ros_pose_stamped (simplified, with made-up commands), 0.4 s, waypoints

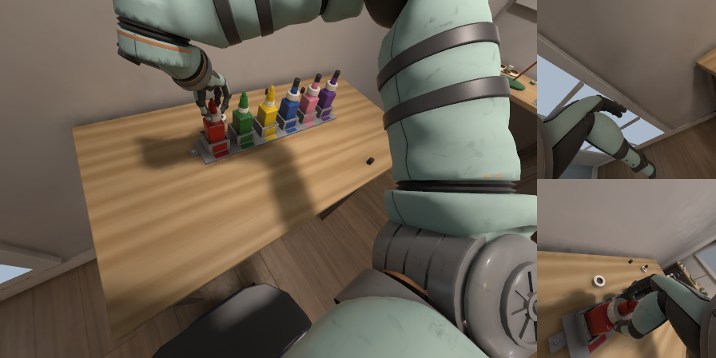R 562 -172 117, 0 0 -100, 45 -89 0, 27, tips 6 20 104, 21 60 105, 3 60 105. L 442 389 284, 0 0 -100, -95 -30 0, 81, tips 13 10 103, 18 -89 104, 3 -90 105. Base. Camera 218 -45 405, 38 -42 -83, -53 -83 17
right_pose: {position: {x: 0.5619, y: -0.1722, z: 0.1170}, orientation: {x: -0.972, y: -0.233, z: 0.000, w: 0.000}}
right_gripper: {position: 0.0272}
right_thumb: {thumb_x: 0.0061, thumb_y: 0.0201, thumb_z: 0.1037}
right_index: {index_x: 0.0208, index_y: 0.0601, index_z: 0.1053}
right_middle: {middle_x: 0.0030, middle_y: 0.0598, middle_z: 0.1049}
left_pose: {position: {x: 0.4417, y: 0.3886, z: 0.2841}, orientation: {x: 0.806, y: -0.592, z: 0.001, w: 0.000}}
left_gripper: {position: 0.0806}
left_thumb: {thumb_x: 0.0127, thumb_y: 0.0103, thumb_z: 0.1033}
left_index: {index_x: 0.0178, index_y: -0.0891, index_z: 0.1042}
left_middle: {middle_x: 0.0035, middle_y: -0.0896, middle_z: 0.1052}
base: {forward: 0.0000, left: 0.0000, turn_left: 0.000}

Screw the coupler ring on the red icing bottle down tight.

right_pose: {position: {x: 0.5608, y: -0.1727, z: 0.1173}, orientation: {x: -0.974, y: -0.229, z: 0.002, w: 0.001}}
right_gripper: {position: 0.0333}
right_thumb: {thumb_x: 0.0066, thumb_y: 0.0167, thumb_z: 0.1038}
right_index: {index_x: 0.0205, index_y: 0.0627, index_z: 0.1055}
right_middle: {middle_x: 0.0031, middle_y: 0.0638, middle_z: 0.1050}
left_pose: {position: {x: 0.4412, y: 0.3885, z: 0.2843}, orientation: {x: 0.806, y: -0.592, z: 0.001, w: 0.000}}
base: {forward: 0.0000, left: -0.0001, turn_left: 0.000}
